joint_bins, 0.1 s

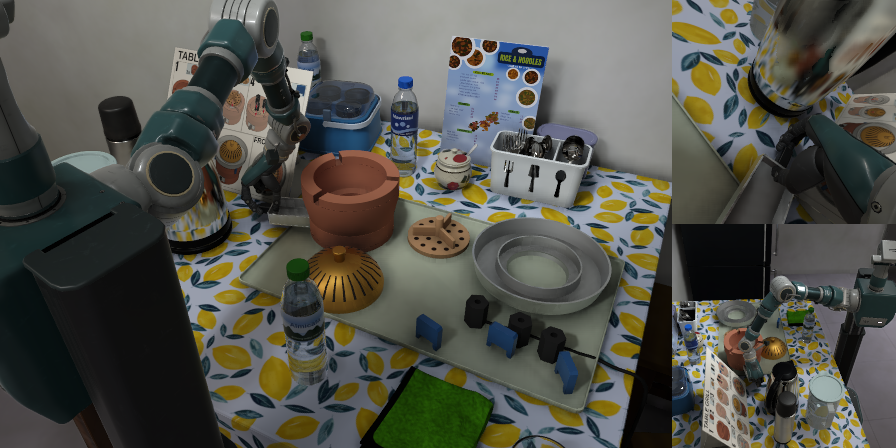R joints -43 121 -40 83 -143 -41 -127, 311 -570 41, -18 -5 -98, 85 50 -18, 25, tips 15 27 124, 23 63 124, 5 71 124, -10 43 56, -22 41 51. Torso joints 729. Base. Camera -560 183 845, 53 -60 -60, -77 -63 -4

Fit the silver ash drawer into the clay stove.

130 126 125 127 128 126 126 26 128 128 128 128 128 128 128 128 128 128 128 128 128 128 128 128 128 128 128
